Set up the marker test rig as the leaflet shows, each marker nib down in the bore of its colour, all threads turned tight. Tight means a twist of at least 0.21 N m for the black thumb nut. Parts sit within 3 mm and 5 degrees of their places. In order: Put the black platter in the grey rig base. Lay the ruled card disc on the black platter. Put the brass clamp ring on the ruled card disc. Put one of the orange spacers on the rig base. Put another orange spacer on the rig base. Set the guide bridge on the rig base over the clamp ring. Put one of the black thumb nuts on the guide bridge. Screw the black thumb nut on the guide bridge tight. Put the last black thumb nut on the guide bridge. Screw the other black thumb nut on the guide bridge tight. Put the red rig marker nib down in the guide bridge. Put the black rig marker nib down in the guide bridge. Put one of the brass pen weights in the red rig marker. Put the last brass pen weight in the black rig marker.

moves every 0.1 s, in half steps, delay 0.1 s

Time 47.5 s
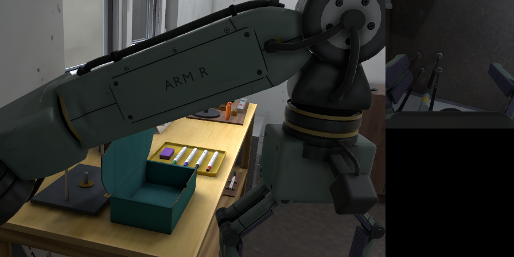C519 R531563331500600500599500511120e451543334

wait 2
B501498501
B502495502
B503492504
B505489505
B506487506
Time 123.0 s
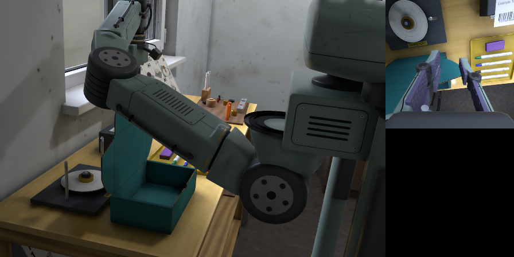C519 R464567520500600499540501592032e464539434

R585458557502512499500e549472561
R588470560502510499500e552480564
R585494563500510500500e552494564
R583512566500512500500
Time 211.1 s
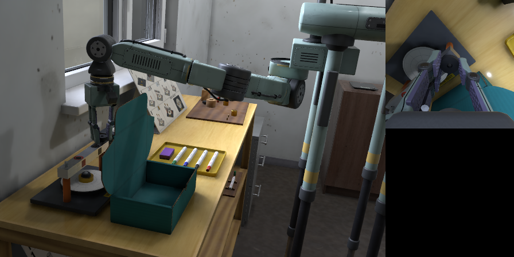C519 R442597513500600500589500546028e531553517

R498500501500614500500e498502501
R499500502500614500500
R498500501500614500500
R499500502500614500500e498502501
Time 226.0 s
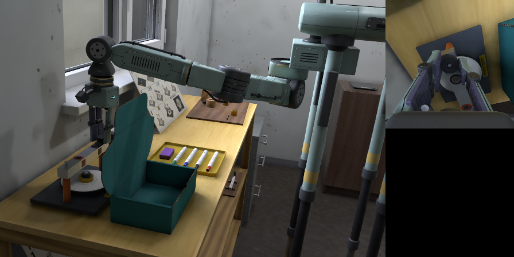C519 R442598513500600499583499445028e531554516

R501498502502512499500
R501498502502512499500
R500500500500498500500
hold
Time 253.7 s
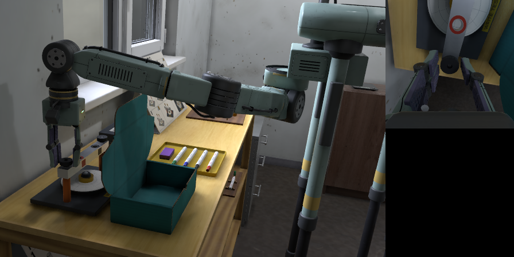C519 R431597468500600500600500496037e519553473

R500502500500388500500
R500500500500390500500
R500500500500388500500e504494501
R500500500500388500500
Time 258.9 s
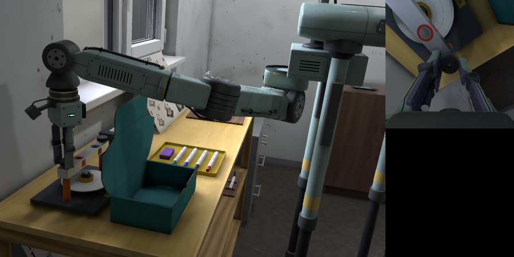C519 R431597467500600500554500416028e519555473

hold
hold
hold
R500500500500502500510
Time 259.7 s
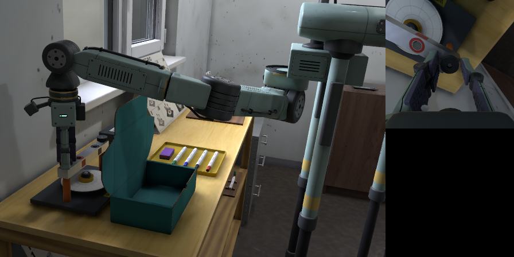C519 R431597467500600500527500404037e519554473

R500500500500408500500e502496499
R500500500500392500500
R500500500500388500500e500494500
R500500500500388500500
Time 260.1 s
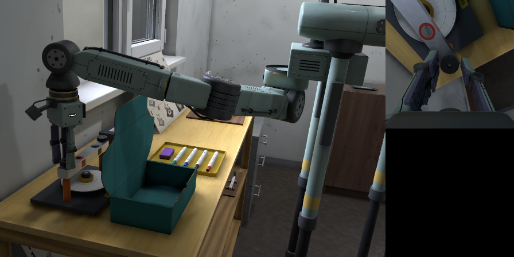C519 R431597467500600500567500426037e519554473

R500500500500388500500e502496499
R500500500500388500500
R500500500500388500500e502490501
R501500502500390500500
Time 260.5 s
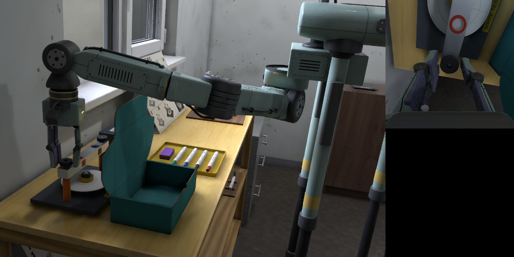C519 R431597467500600500600500497037e519554473

R500500500500388500500
R500500500500388500500e500496500
R500500500500388500500
R500498500500390500500
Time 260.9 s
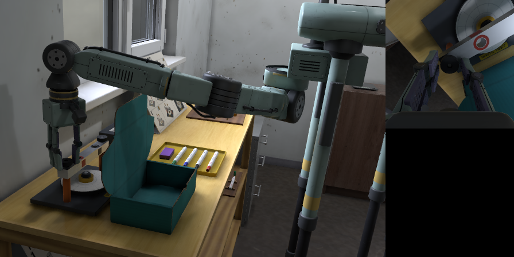C519 R431597467500600500565500576037e519553473

R500500500500388500500e501494502
R498500501500390500500
R500500500500390500500
R500500500500388500500e504492501
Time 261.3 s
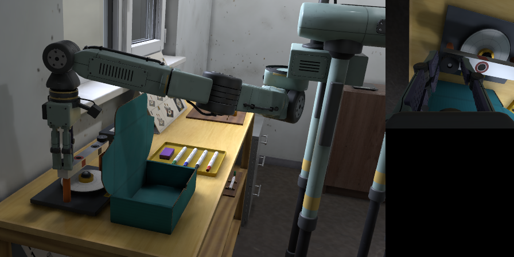C519 R431597467500600500493500600037e520551473

R500502500500388500500
R500498500500390500500
R500500500500388500500e502494501
R500500500500388500500
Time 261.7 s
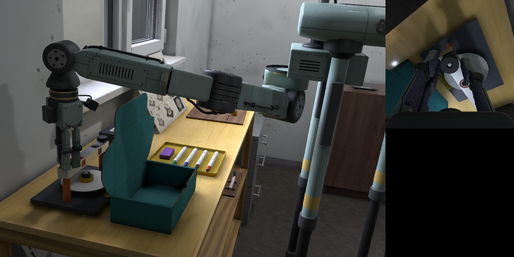C519 R431597467500600500424500565037e520551473

R500500500500390500500e501492502
R500500500501388502500
R500500500500388500500e505488503
R500500500500386500500
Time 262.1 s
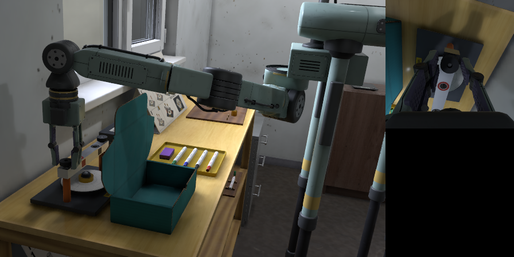C519 R431597467500600500400500492037e520549474

R500498500500386500500
R500500500500388500500e502492501
R500500500500396500484
R500500500500428500500
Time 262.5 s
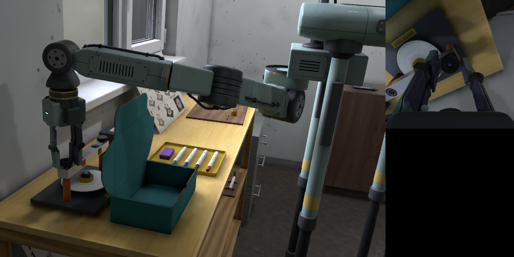C519 R431597467500600500436500423037e520547474

R500500500500466500500
R500500500500498500500
R500500500500518500500
R500500500500556500500e502500499
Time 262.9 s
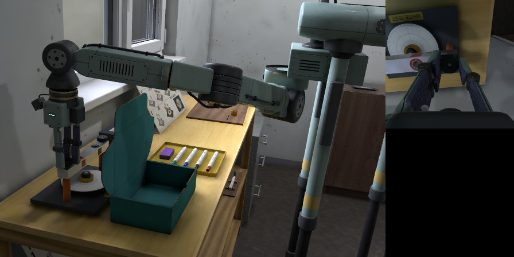C519 R431597467500600500464500407028e520547474

R500500500500590500500
R500500500500608500490
R500500500500614500500e501508498
R500500500500612500500
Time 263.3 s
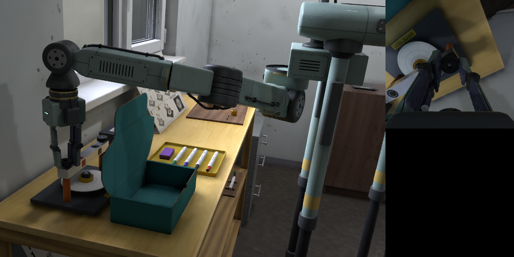C519 R431597467500600500427500431028e520548474

R500500500500614500500e500502500
R500500500500614500500
R500500500500612500500
R500500500500614500500e499508498
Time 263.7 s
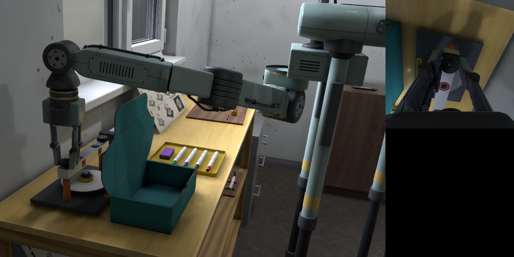C519 R431597467500600500401500513028e520549474

R500500500500614500500
R500500500500612500500e499504498
R500500500500612500500
R500500500500612500500
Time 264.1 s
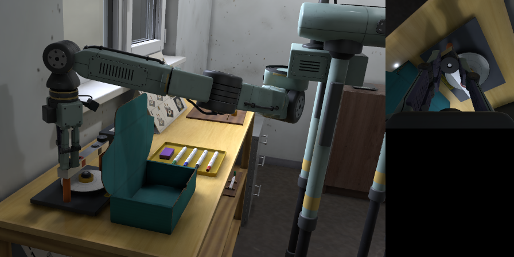C519 R431597467500600500441500581028e520551473

R500500500500614500500e498504501
R500500500500612500500
R500500500500612500500
R500500500500610500500e498502501
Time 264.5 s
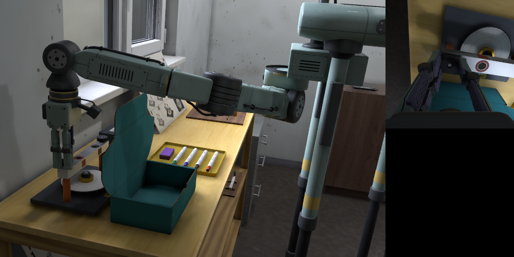C519 R431597467500600500517500599028e520552473

R500500500500612500500
R500500500500614500500
R500500500500612500500e500500500
R500500500500614500500
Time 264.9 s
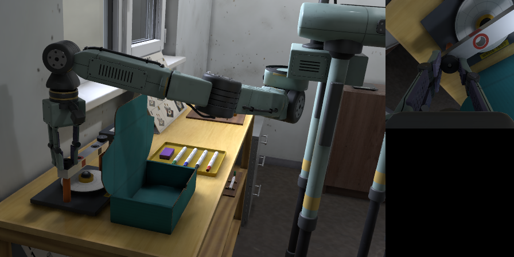C519 R431597467500600500582500558028e519553473

R500500500500614500500
R500500500500614500500e500502500
R500500500500614500500
R500500500500612500500
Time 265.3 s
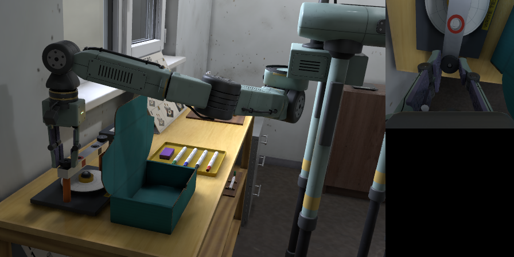C519 R431598467500600500598500481028e519554473

R500500500500614500500e500504500
R500500500500612500500
R500500500500604500500
R500500500500570500500
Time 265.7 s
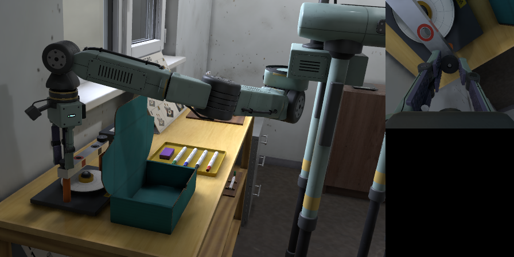C519 R431598467500600500556500417028e519554473

hold
hold
hold
R500500500500502500510
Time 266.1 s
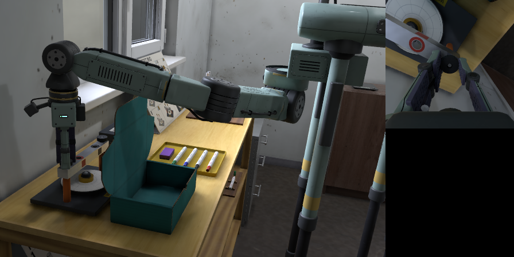C519 R431598467500600500528500404028e519555473

R500500500500504500509
R500500500500494500500e500494500
R500500500500476500500e500494500
R500500500500440500500
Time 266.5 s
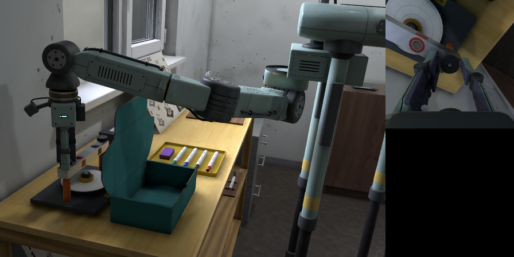C519 R431598467500600500528500404037e519555473

R500500500500410500500e500498500
R500500500500394500500
R500498500500388500500e504492501
R500500500500390500500
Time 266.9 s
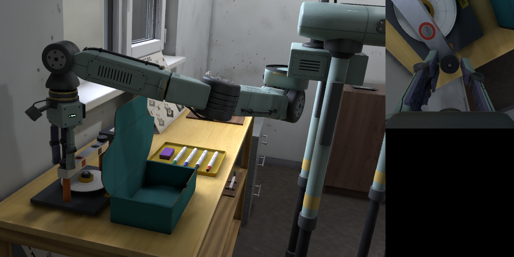C519 R431598467500600500575500434037e519555473

R500500500500388500500
R501500502500390500500e502496499
R500500500500388500500
R500500500500388500500e504490501
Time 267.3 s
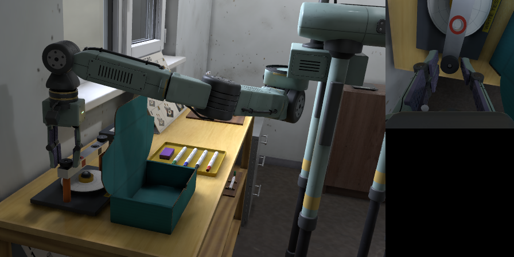C519 R431598467500600500600500506037e519554473

R500502500500388500500
R500500500500388500500
R500498500500388500500e498498501
R500500500500386500500
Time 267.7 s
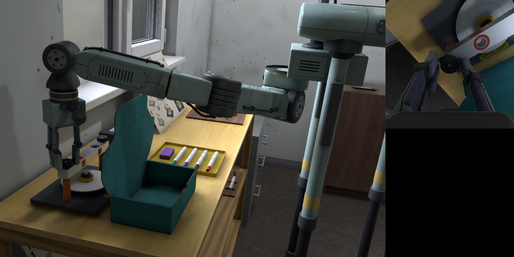C519 R431598467500600500566500575037e519553473

R500500500500390500500e502490501
R500500500500390500500
R500498500500388500500
R500500500500388500500e501492502
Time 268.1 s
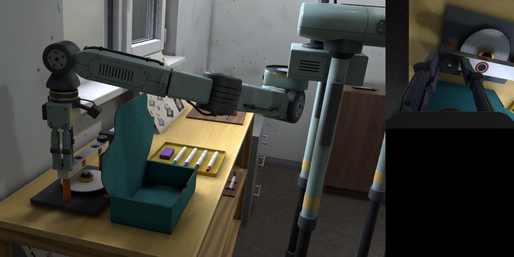C519 R431597467500600500493500600037e520551473

R500502500500388500500
R500500500500388500500
R500500500500390500500e504494501
R500500500500388500500
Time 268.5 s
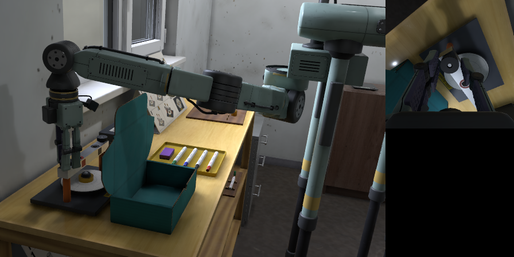C519 R431598467500600500424500565037e520551473

R500498500500388500500
R500500500501386502500e502492499
R500500500500388500500
R500500500500388500500
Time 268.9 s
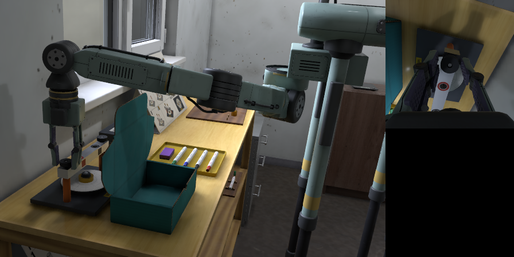C519 R431597467500600500400500501037e520549474

R501500502500386500500e501490502
R500500500500390500500
R500498500500398500484
R500500500500430500500
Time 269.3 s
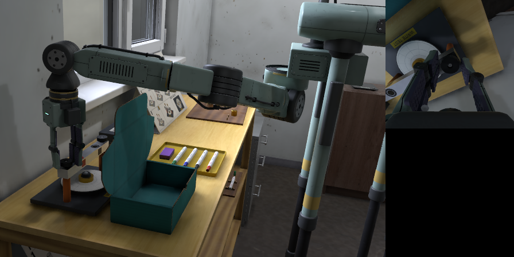C519 R431598468500600500430500429037e520547474

R500502500500468500500e502492501
R500500500500498500500
R500500500500518500500
R500500500500556500500
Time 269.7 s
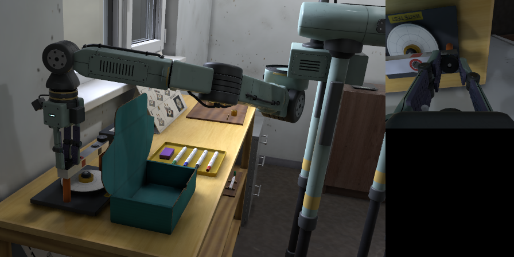C519 R431598467500600500464500407028e520547474

R500500500500592500500
R500500500500610500490e499508498
R500500500500616500500
R500500500500614500500e502502499
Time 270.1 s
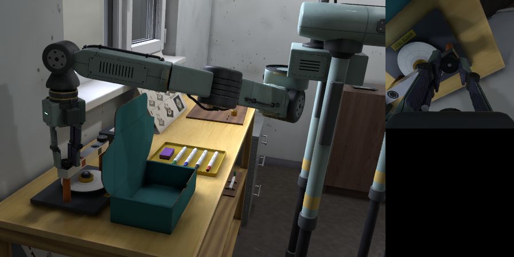C519 R431598467500600500420500440028e520548474

R500500500500614500500
R500500500500614500500
R500500500500616500500e499508498
R500500500500614500500
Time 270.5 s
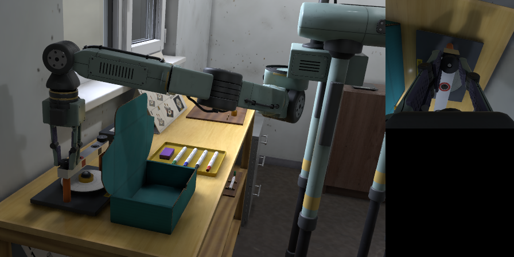C519 R431598467500600500401500516028e520550474

R500500500500612500500
R500500500500612500500e498506499
R500500500500616500500
R500500500500616500500e500502500
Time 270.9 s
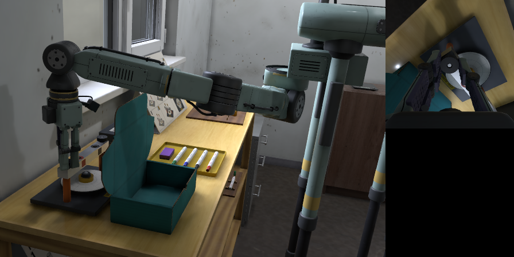C519 R431598467500600500443500582028e520551473

R500500500500614500500
R500500500500616500500e500502500
R500500500500614500500
R500500500500614500500
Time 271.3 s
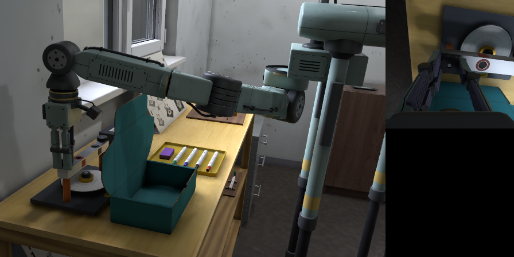C519 R431598467500600500522500598028e520552473

R500500500500614500500e500502500
R500500500500612500500
R500500500500614500500
R500500500500614500500e500502500
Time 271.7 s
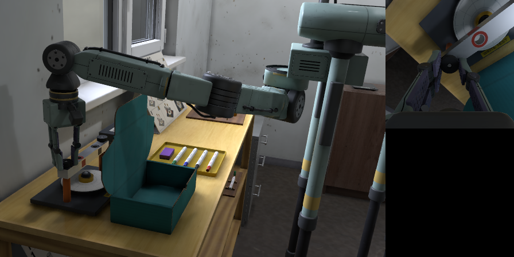C519 R431598467500600500585500552028e519553473

R500500500500608500500
R500500500500572500500
hold
hold
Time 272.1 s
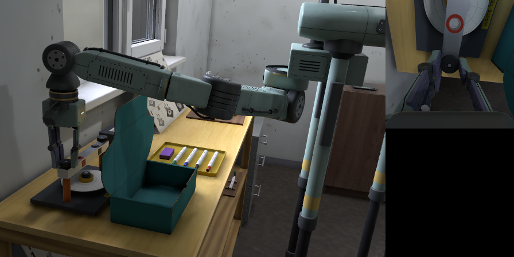C519 R431598467500600500599500486028e519554473

R500500500500500500500
R500500500500502500500
R500500500500512500500
R500500500500524500500
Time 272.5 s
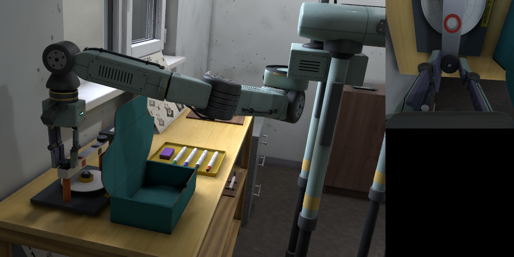C519 R431598467500600500598500482028e519554473

R500500500500532500500
R500500500500532500500
R500500500500532500500
R501500502500532500500e500494500
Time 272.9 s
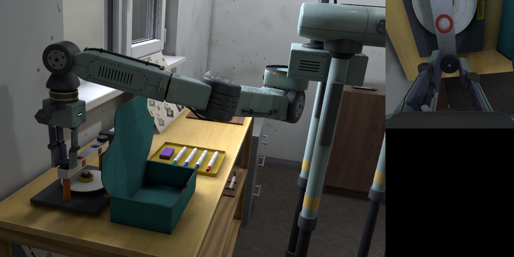C519 R431598467500600500593500462028e519555473

R501500502500532500500
R500500500500530500500
R500500500500524500500
R500500500500518500500
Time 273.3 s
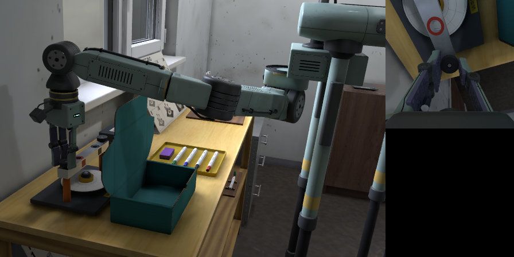C519 R431598467500600500582500443028e519554473

R501500502500512500500
R501500502500510500500
R501500502500512500500
R500500500500512500500
